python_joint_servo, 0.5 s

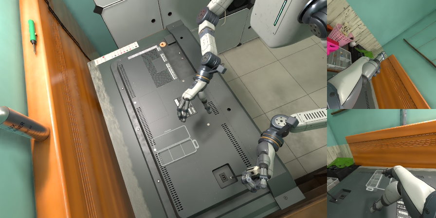R joints 40 6 -68 89 -3 -43 97, 484 190 178, 18 73 -66, 97 -3 23, 96, tips 15 -12 123, 21 106 124, 4 106 125, -13 107 122, -28 104 102. L joints -24 61 6 110 134 45 20, 482 447 303, 98 -15 9, -15 -99 1, 0, tips 64 -96 80, 22 -59 88, 5 -60 93, -12 -55 88, -30 -52 77. Torso joints 547. Camera 620 459 917, -3 -43 -90, -92 37 -15
right.servo_j([0.707, 0.107, -1.180, 1.548, -0.047, -0.758, 1.700])
right.gripper.move(0.096)
right.move_thumb(0.015, -0.012, 0.123)
right.move_index(0.021, 0.106, 0.124)
right.move_middle(0.004, 0.106, 0.125)
right.move_ring(-0.013, 0.107, 0.122)
right.move_little(-0.028, 0.104, 0.102)
left.servo_j([-0.427, 1.073, 0.106, 1.925, 2.330, 0.787, 0.352])
left.gripper.move(0.000)
left.move_thumb(0.064, -0.096, 0.080)
left.move_index(0.022, -0.059, 0.088)
left.move_middle(0.005, -0.060, 0.093)
left.move_ring(-0.012, -0.055, 0.088)
left.move_little(-0.030, -0.052, 0.077)
torso.move(0.547)

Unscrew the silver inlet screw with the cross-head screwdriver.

right.servo_j([0.707, 0.105, -1.180, 1.548, -0.047, -0.759, 1.699])
left.servo_j([-0.510, 0.928, 0.387, 1.795, 1.870, 0.164, 0.760])
left.move_thumb(0.062, -0.097, 0.080)
left.move_middle(0.005, -0.059, 0.093)
left.move_ring(-0.012, -0.055, 0.087)
left.move_little(-0.030, -0.049, 0.073)
